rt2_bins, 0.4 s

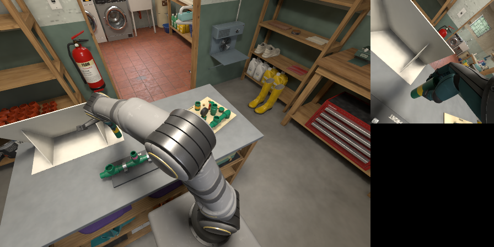R 510 199 1025, 0 0 -100, 100 -3 0, 17, tips 13 23 104, 20 54 106, 5 53 105. Base. Camera 9 124 1512, 58 -30 -75, -46 -89 0

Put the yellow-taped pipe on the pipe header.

0 73 171 115 129 129 130 246 128 128 128 128 128 128 128 128 128 128 128 128
